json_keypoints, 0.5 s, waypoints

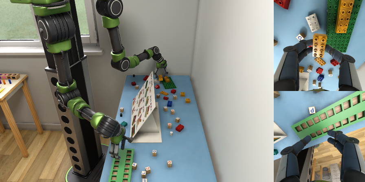R 358 -266 857, 0 0 -100, 0 -100 0, 43, tips 0 -31 145, 12 30 147, -12 30 147. L 269 618 821, -3 -2 -100, 90 44 -3, 25, tips 0 20 144, 12 -22 146, -12 -22 146. Base. Camera 783 -926 1693, -37 77 -53, 91 41 -3
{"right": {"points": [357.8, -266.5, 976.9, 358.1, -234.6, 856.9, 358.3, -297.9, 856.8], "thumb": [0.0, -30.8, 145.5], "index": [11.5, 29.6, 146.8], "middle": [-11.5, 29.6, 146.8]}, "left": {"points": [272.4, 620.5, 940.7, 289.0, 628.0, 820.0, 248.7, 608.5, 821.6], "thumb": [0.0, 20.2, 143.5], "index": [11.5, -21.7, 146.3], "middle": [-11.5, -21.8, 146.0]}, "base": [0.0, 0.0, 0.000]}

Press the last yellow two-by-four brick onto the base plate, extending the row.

{"right": {"points": [358.1, -266.4, 976.8, 358.2, -234.0, 856.9, 358.5, -298.3, 856.7], "thumb": [0.0, -31.1, 145.5], "index": [11.5, 30.5, 147.0], "middle": [-11.5, 30.5, 147.0]}, "left": {"points": [339.4, 652.5, 917.8, 348.2, 658.2, 797.3, 323.0, 642.2, 798.5], "thumb": [0.0, -9.5, 128.7], "index": [11.5, 4.4, 135.4], "middle": [-11.5, 4.1, 135.1]}}
